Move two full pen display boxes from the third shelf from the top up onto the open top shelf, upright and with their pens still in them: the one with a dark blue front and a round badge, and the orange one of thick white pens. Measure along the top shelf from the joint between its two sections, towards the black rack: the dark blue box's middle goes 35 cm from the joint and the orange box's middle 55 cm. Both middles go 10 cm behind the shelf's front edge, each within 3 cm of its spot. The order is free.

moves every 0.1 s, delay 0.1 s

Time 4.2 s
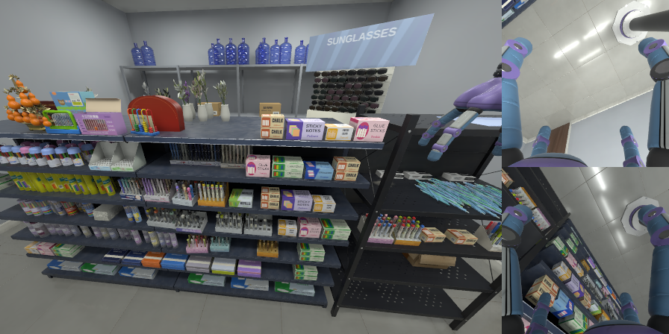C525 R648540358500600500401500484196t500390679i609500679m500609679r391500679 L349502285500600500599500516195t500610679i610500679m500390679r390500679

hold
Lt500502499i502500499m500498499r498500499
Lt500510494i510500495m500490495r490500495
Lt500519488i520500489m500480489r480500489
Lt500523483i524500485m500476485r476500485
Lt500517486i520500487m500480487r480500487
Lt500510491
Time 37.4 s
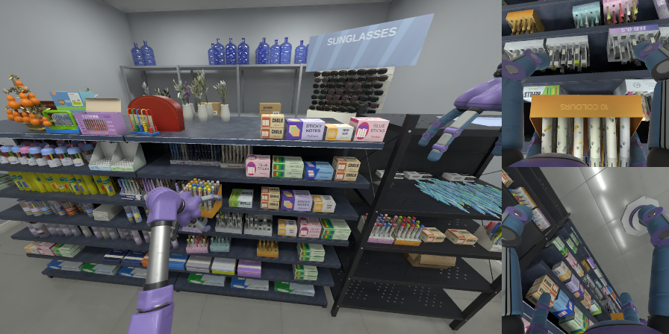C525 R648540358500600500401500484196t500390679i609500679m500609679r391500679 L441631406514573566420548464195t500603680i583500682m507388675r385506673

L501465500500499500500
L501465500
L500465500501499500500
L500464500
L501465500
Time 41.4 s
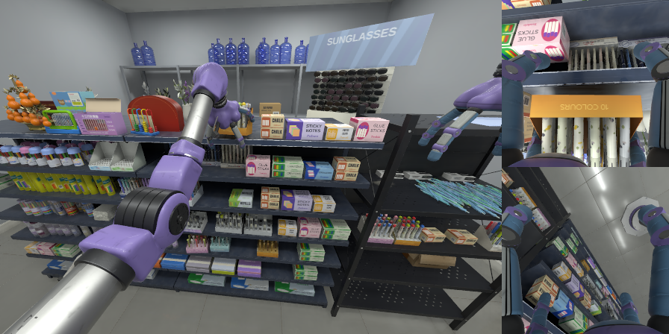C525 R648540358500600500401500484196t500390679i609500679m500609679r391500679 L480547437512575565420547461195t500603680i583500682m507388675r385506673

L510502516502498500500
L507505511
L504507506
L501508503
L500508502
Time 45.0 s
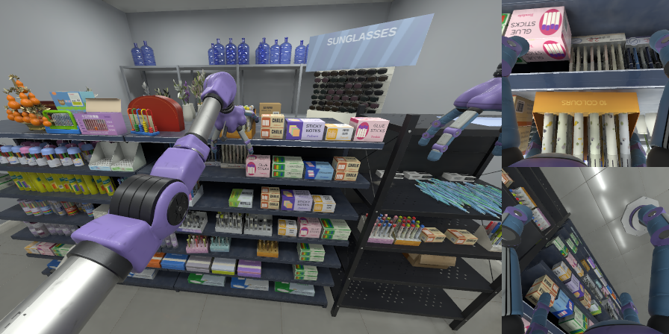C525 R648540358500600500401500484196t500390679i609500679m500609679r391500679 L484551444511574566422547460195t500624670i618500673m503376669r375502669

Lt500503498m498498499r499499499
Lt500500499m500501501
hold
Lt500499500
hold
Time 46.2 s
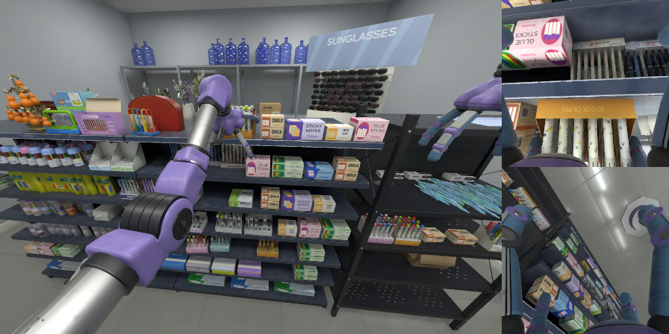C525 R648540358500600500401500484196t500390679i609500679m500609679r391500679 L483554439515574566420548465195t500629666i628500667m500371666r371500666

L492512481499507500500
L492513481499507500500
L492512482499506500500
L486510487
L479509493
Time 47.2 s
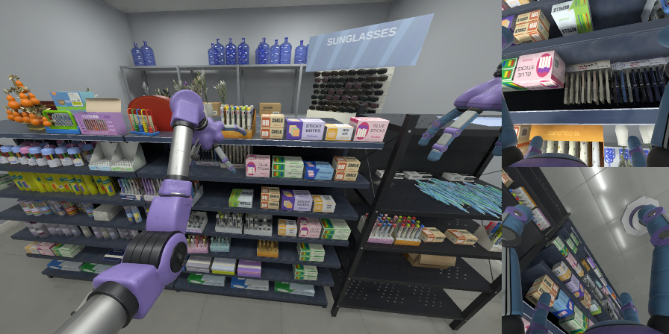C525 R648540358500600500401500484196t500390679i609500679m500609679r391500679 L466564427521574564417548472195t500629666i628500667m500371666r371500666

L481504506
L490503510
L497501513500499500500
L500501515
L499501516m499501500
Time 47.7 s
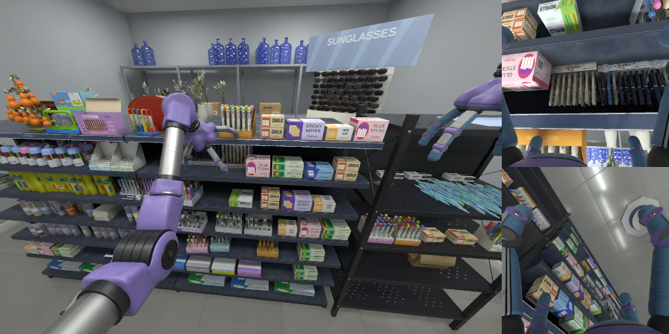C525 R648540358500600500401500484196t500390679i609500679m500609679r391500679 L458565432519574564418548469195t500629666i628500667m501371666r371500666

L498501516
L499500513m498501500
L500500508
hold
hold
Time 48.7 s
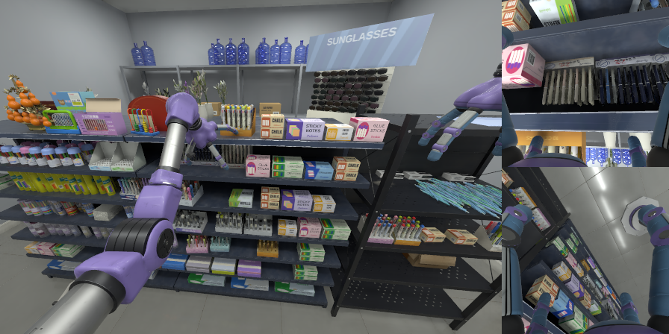C525 R648540358500600500401500484196t500390679i609500679m500609679r391500679 L458565439518574565418548469195t500629666i628500667m500372667r371500666

L496497477502501500500m501500500
L491498472503501499500m501500499
L481501468503498499500
L469506466504494499500
L461513469503492499500
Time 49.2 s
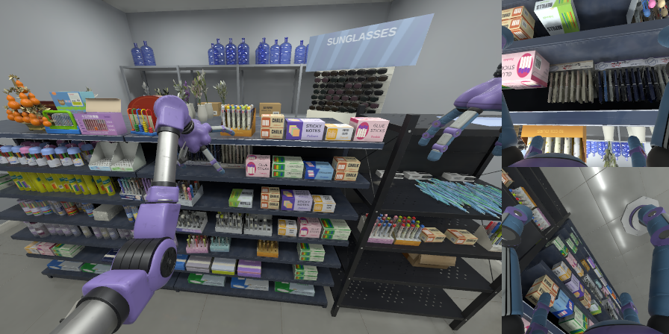C525 R648540358500600500401500484196t500390679i609500679m500609679r391500679 L453565426519570568418550471195t500628666i628500667m500372666r371500666

L458522475502492499500
L459529483501493499500
L461534491500494500500
L462536496500494500500
L463537498499495500500
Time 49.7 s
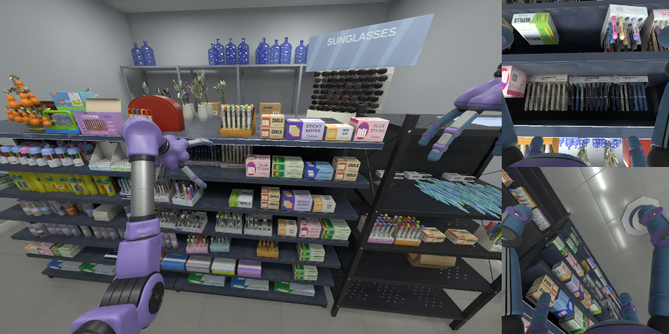C525 R648540358500600500401500484196t500390679i609500679m500609679r391500679 L432576415510567574424553463195t500628666i628500667m500371666r371500666

L464537498499495501500
L464537498500494501500
L464537498500494500500
L464537499500494500500
L465538500500495500500
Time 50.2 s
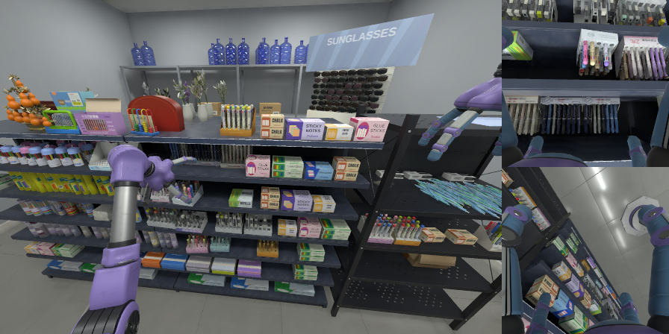C525 R648540358500600500401500484196t500390679i609500679m500609679r391500679 L412596414503567574428553455195t500628666i628500667m500371666r371500666

L467538500500495500500
L469538500500494500500
L471537502500494500500
L472537504499494500500
L473538504499493500500
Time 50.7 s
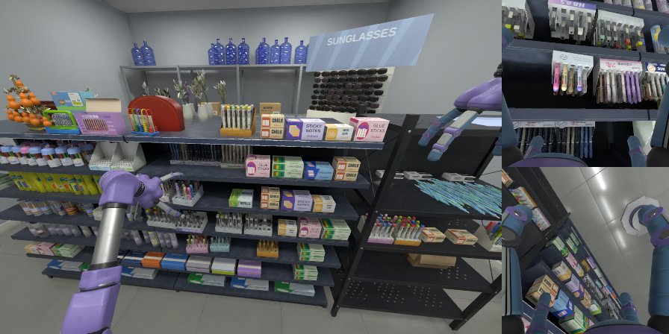C525 R648540358500600500401500484196t500390679i609500679m500609679r391500679 L394617414496567574433553448195t500628666i628500667m500371666r371500666

L475538504499493501500
L476538505499494501500
L476537506499494500500
L476538506499494500500
L477537506499494500500
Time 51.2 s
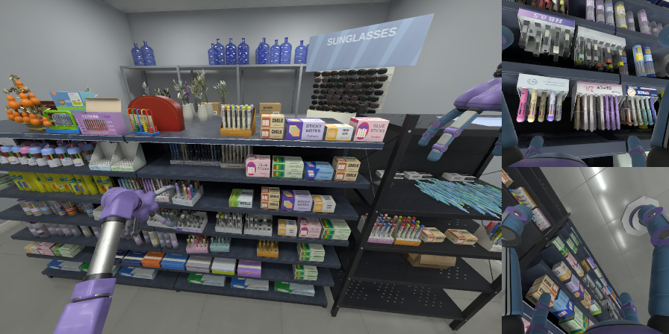C525 R648540358500600500401500484196t500390679i609500679m500609679r391500679 L380637417487569571440551439195t500628666i628500667m500371666r371500666

L478536506499494500500
L481530505499494500500
L487522503
L493512502500498501500
L497505501
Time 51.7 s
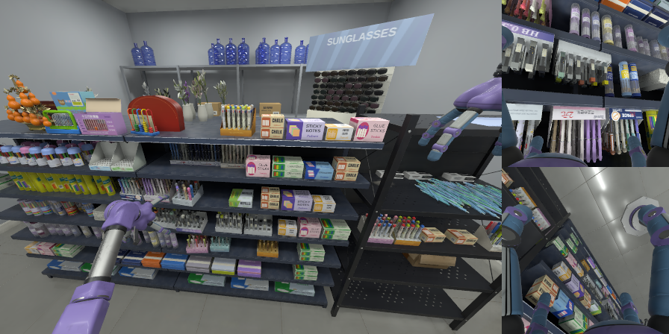C525 R648540358500600500401500484196t500390679i609500679m500609679r391500679 L369654420481571568446550433195t500628666i628500667m500371666r371500666

L500501501500499500500
L501500500
Lt500502499i502500499m500498499r498500499
L500502505t500508493i510500495m500490495r491500495
L500505513499498500500
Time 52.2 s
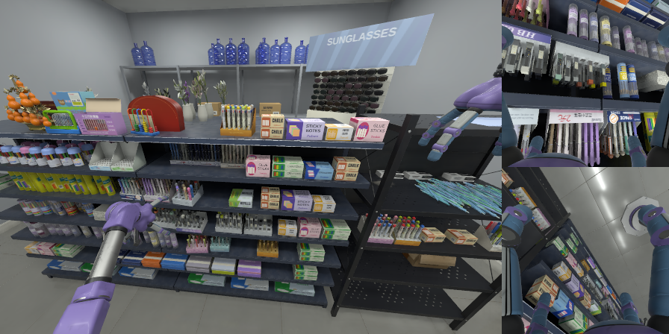C525 R648540358500600500401500484196t500390679i609500679m500609679r391500679 L368656420480571568447550432195t500629666i628500666m500371666r371500666

L499507519
L500508521499498500500
L500507522499498500500
L502506523r498500499
L502505523
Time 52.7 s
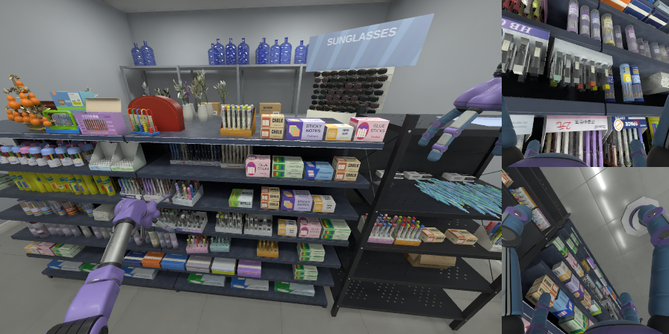C525 R648540358500600500401500484196t500390679i609500679m500609679r391500679 L368659429478572566449549429195t500637659i638500662m500363662r364500663

L502504523
L504503522
L506503519
L509502513
L513501507
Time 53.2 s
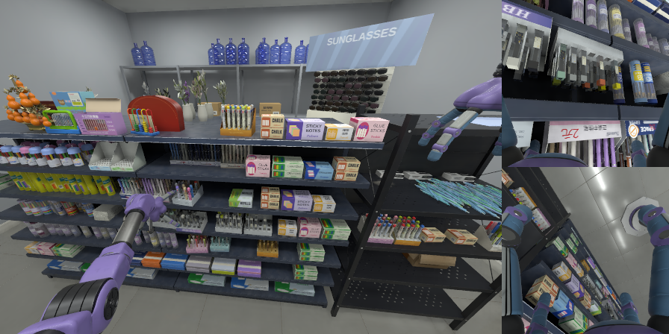C525 R648540358500600500401500484196t500390679i609500679m500609679r391500679 L370662441478572566449549429195t500637659i638500662m500363662r362500662

L519501501
L523500499m501499499
L525500498500500500500m502498499
L526500498
L527501498
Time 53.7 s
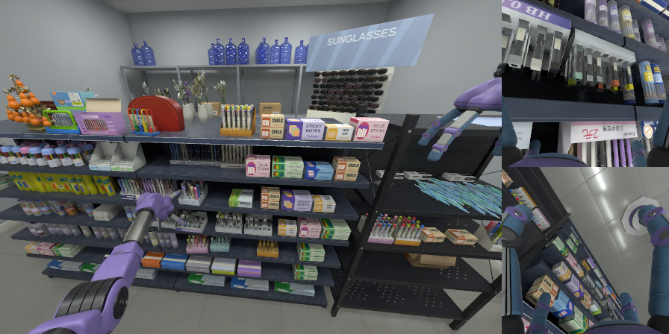C525 R648540358500600500401500484196t500390679i609500679m500609679r391500679 L380662442478572566449549429195t500637659i638500662m499363662r362500662

L527500499
L527500498
L527500498
L526500498
L526500498
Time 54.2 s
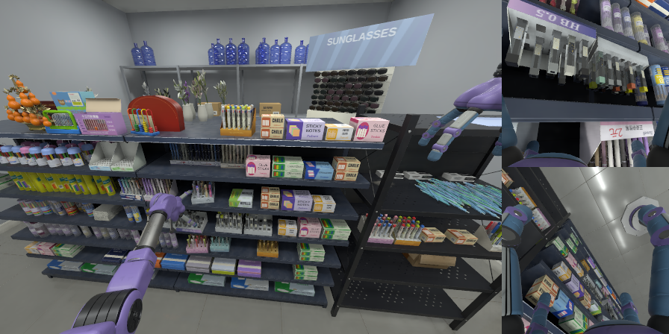C525 R648540358500600500401500484196t500390679i609500679m500609679r391500679 L394662441478572566450549429195t500637659i638500662m500361661r362500662

L527500498
L527500498
L524500499
L521501498
L510499496
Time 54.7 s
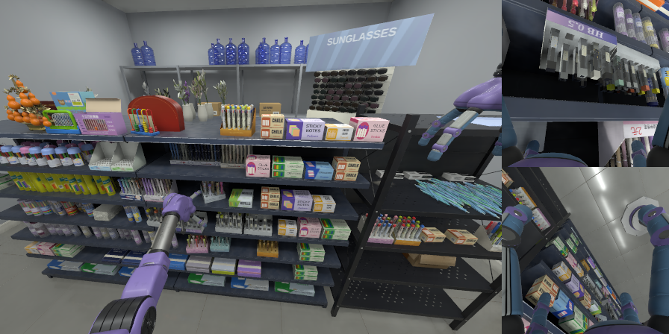C525 R648540358500600500401500484196t500390679i609500679m500609679r391500679 L408662440478572566450549429195t500637659i638500662m500362662r362500662

L494497493
L479495488m500500499
L471495482m499500500
L467493477
L464493475
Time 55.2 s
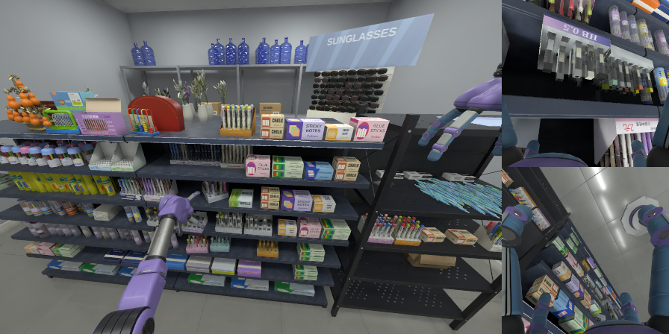C525 R648540358500600500401500484196t500390679i609500679m500609679r391500679 L404660435478572566449549429195t500637659i638500662m500363662r362500662

L462494477
L460495481499501500500
L457495487498501499500
L455497493497501499500
L455497496497501499500
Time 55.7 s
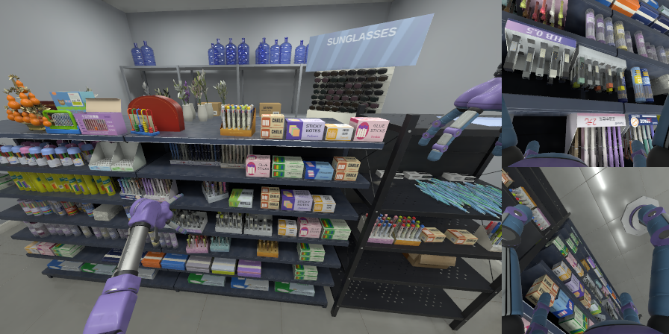C525 R648540358500600500401500484196t500390679i609500679m500609679r391500679 L383657424479573565449549429195t500637659i638500662m500361661r362500662

L457498497497502499500
L464498497497502499500
L474498498
L486499499499500500500
hold
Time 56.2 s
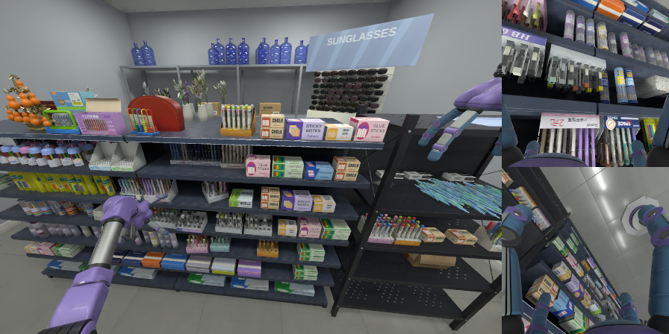C525 R648540358500600500401500484196t500390679i609500679m500609679r391500679 L363656422482576562448546428195t500637659i638500662m500361661r362500662

L499500500
hold
hold
L500502504
L499505512
L498506517
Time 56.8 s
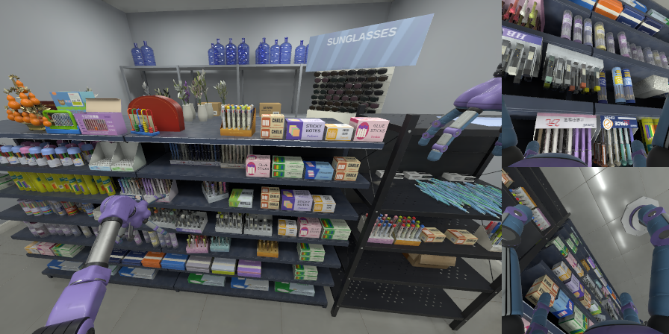C525 R648540358500600500401500484196t500390679i609500679m500609679r391500679 L361656423482577562448546428195t500637659i638500662m500361661r362500662

L499506518
L499506516
L500507514
L501506511
L502504509
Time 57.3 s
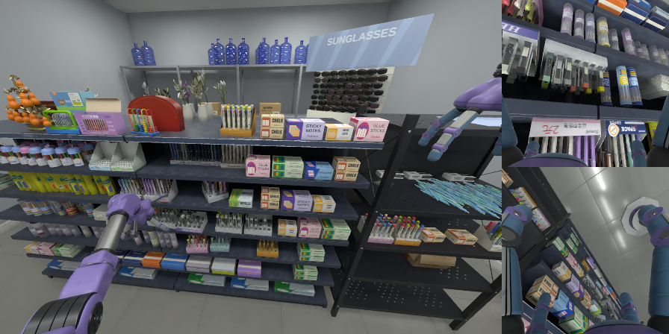C525 R648540358500600500401500484196t500390679i609500679m500609679r391500679 L361660431482577562448546428195t500637659i638500662m500360661r362500662

L505503506m501503502
L510502501499499501500
L514502498499498501500
L515501498499498501500m502503502
L516501498499498501500
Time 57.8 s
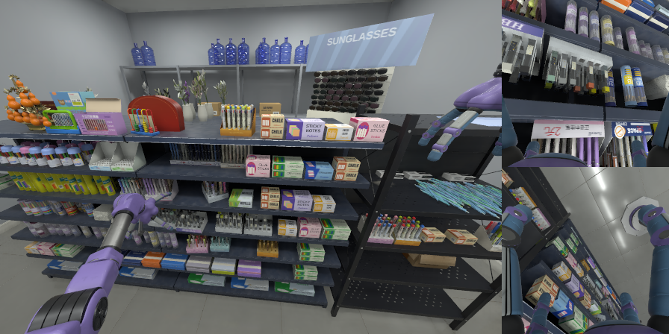C525 R648540358500600500401500484196t500390679i609500679m500609679r391500679 L364661433481576562449547428195t500637659i638500662m499361661r362500662

L516500497499498500500
L515501497499498500500
L513499498m500499499
L510500498499499500500m499499499
hold
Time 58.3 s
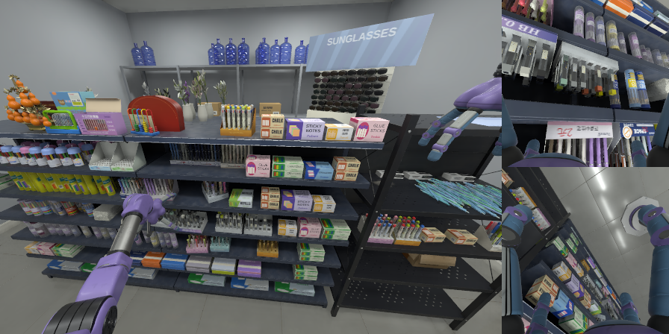C525 R648540358500600500401500484196t500390679i609500679m500609679r391500679 L373661432479576561451546426195t500637659i638500662m501363662r362500662

hold
hold
hold
hold
hold
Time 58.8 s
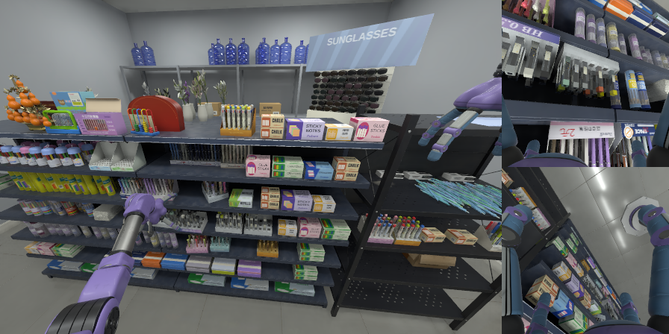C525 R648540358500600500401500484196t500390679i609500679m500609679r391500679 L374661432479577560452545425195t500637659i638500662m500363662r362500662

hold
hold
hold
hold
L498501503502502501500t500495505i494500503m500506503r506500503
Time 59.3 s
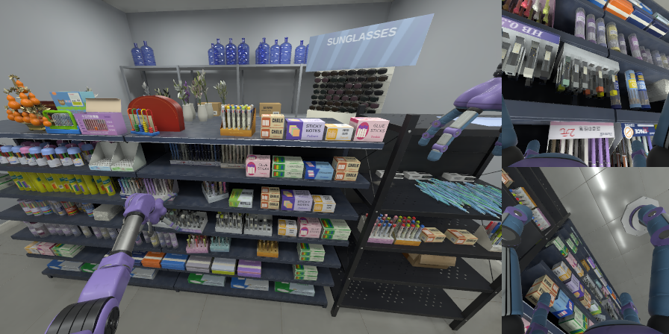C525 R648540358500600500401500484196t500390679i609500679m500609679r391500679 L374661432479577560452545425195t500637659i638500662m500363662r362500662

L496502505504503501500
L495503505504504501500i494500503m500506503r506500503
L495502505504505501500t500501499i499500501m500501501r501500501
L495502505504505501500t500497501i494500503m500506503r506500503
L495502505504505501500t500499500i498500501m500502501r502500501
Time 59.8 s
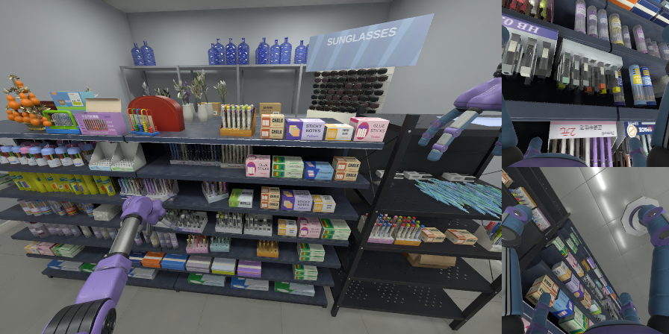C525 R648540358500600500401500484196t500390679i609500679m500609679r391500679 L372662434481573566446548431195t500632663i632500665m500369665r368500665

L496502506504505501500t500495503i493500504m500507504r507500504
L496502506504505501500t500500501i502500499m500498499r499500499
L495502506504505501500
L494502506504505501500i503500498r497500498
L495503509504504500500
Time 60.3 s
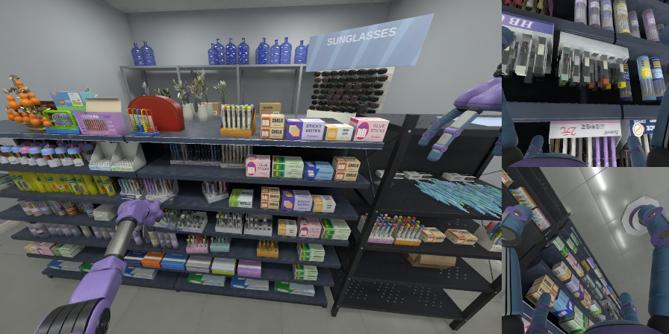C525 R648540358500600500401500484196t500390679i609500679m500609679r391500679 L370663437486568572439552440195t500630665i629500666m500371667r371500666

L496505511504503500500
L497505512504503500500
L498506512504503501500
L498505513504502501500
L498505511503501500500
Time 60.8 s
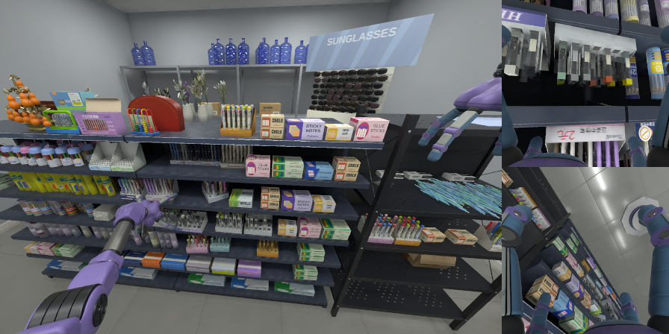C525 R648540358500600500401500484196t500390679i609500679m500609679r391500679 L367665444491562578435555448195t500630665i630500666m500370666r370500666

L498502506
L499501502
hold
hold
Lt500493505i495500503m500505503r506500504
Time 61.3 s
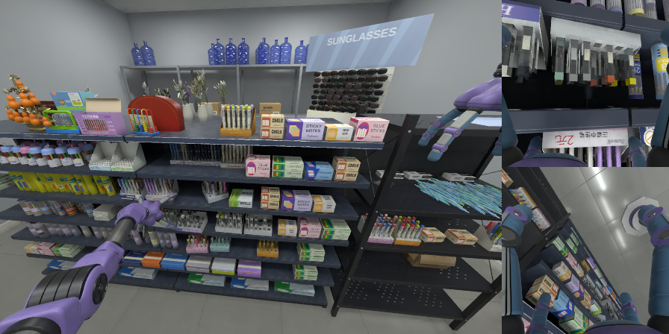C525 R648540358500600500401500484196t500390679i609500679m500609679r391500679 L367666447491560579435557450195t500630665i630500666m500370666r370500666

Lt500487510i489500508m500511508r512500509
Li488500509m500512509r512500509
Lt500490507i487500509m500513509r500500499
Lt500503498i498500501m500504502r504499502
Lt500502497i496500500m499508502r509498503
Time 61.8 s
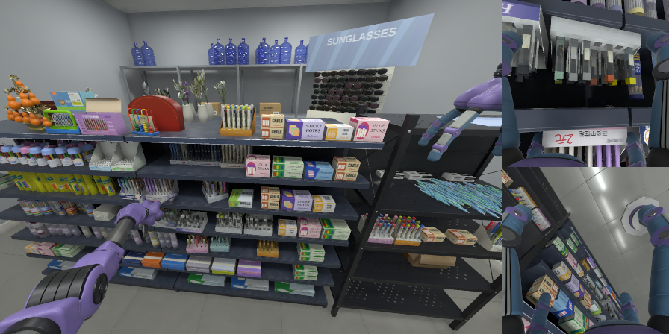C525 R648540358500600500401500484196t500390679i609500679m500609679r391500679 L367666447491560580435557450195t500617675i619500674m501377672r377502671

Lt500501498i497500500m499507502r511498506
Lt500496501i494500502m499509503r513499506
Lt500497502i496500502
hold
Lt500499501
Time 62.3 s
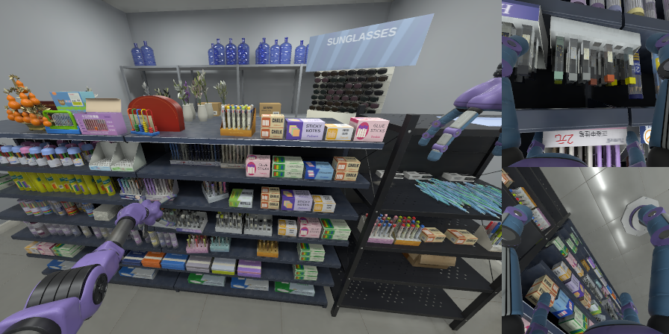C525 R648540358500600500401500484196t500390679i609500679m500609679r391500679 L367666447491560580434557450195t500617673i612500676m503382673r379502672

Lm497506503
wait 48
L501501499
L505501499499501500500
L509501498
L511501497499502500500
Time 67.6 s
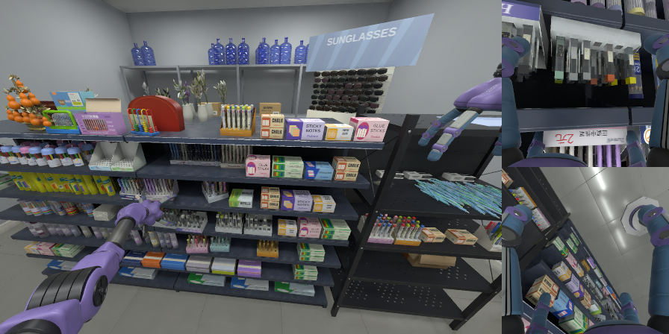C525 R648540358500600500401500484196t500390679i609500679m500609679r391500679 L367666447491560580434557450195t500616674i611500676m502383674r380503672

L511501497
L510500498499502500500
L511500498
L510500498
L509500498499501500500
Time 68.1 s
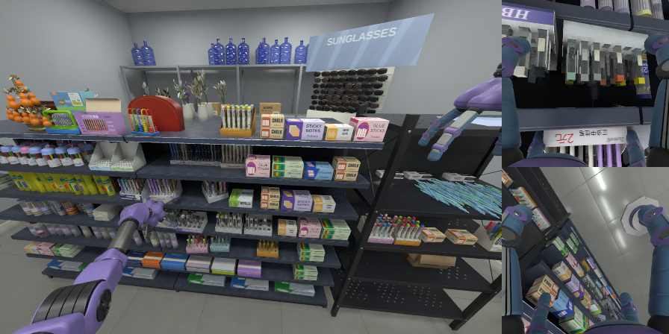C525 R648540358500600500401500484196t500390679i609500679m500609679r391500679 L373665445493561579433556451195t500616674i611500676m502383674r381504673

L506500499
hold
L501501500500501499500
hold
hold
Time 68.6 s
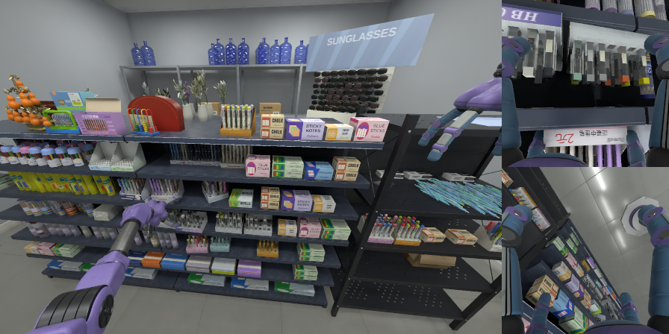C525 R648540358500600500401500484196t500390679i609500679m500609679r391500679 L375665445494561579433556451195t500616674i611500676m503384674r380504672

hold
hold
L509500499500501500500
L518500498500502500500
L525500498500503500500
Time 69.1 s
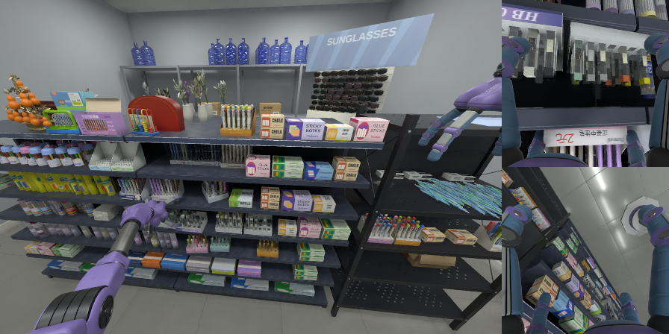C525 R648540358500600500401500484196t500390679i609500679m500609679r391500679 L376665445494561579433556452195t500616674i611500676m502384674r380504673

L526500498
L526500497500502499500
L527500497500503499500r509496504
L526500498500503500500
L526500498500503500500
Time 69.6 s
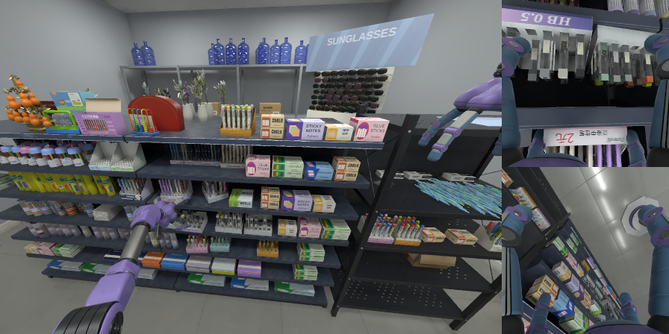C525 R648540358500600500401500484196t500390679i609500679m500609679r391500679 L390665443497561579431556454195t500616674i611500676m503384674r380504673

L527500497
L526500497499503500500
L523500498
L518501499500502500500
L511501499
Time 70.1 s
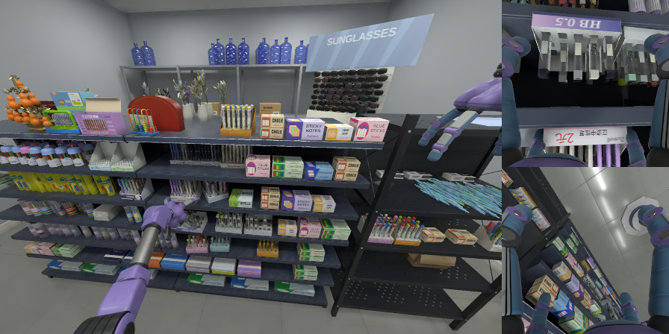C525 R648540358500600500401500484196t500390679i609500679m500609679r391500679 L404665442500562579429555457195t500616674i611500676m503384674r381504673

hold
hold
hold
hold
Lr508496504
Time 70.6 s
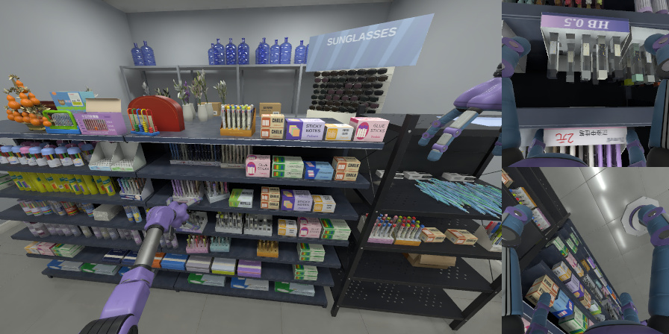C525 R648540358500600500401500484196t500390679i609500679m500609679r391500679 L407665442501561579429556457195t500616674i611500676m503384674r381504673

Lt500503498i504500498m497500500r504496502
Lt500509494i512500493m497493495r496496497
Lt500512493i516500491m497488493r491496494
Lt500510494i514500492m498488493r491497494
Li508500495m499492495r492498494
